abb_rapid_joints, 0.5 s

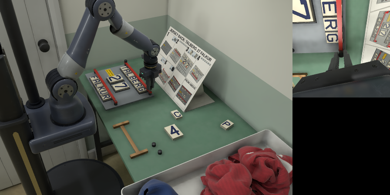R joints -3 40 92 1 48 -102, 501 24 66, 0 1 -100, 97 24 0, 17. Torso joints 480. Base. Camera -65 -1043 925, 36 71 -61, 89 -45 0
MoveAbsJ [-2.7,39.5,91.9,0.8,48.4,-101.8], vmax, fine, tool0;
g_MoveTo 16.8;
Set_torso [480.0];
Set_base [0.0,0.0,0.0];

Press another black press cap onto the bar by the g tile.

MoveAbsJ [-3.0,40.7,92.3,0.8,46.8,-101.5], vmax, fine, tool0;
g_MoveTo 8.8;
Set_base [-0.1,0.1,0.0];
